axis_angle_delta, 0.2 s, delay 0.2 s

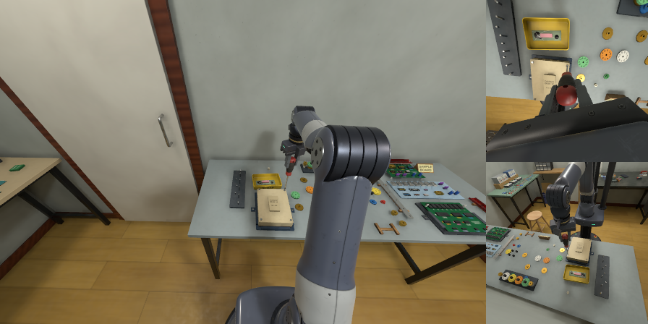R 580 -52 1035, 0 0 -100, 37 -93 0, 32. Base. Camera 27 154 1505, 77 1 -64, 2 -100 0

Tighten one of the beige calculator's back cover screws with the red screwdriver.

position: -0.1 0.2 0.0; rotation: 0.00 0.00 1.00 53.8; gripper: 2.3
base: 0.0 0.0 0.0
